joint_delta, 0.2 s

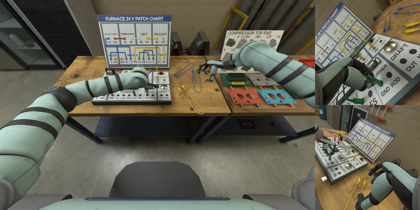R joints 60 71 -47 96 110 -63 39, 551 -232 217, -12 35 -93, 94 34 0, 36, tips 12 6 95, 13 73 95, 5 36 63. L joints 72 35 -69 87 63 -85 97, 584 67 92, 1 0 -100, -100 0 -1, 5, tips 13 -30 104, 20 -48 105, 6 -47 105. Torso joints 274. Base. Head 0 49. Camera 120 -1 572, 58 0 -81, 0 -100 0

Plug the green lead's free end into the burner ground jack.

Rt500500500i500500500m500500500 L500500500500500500500495t501487495i499507498m499507497 B500500500 E500499
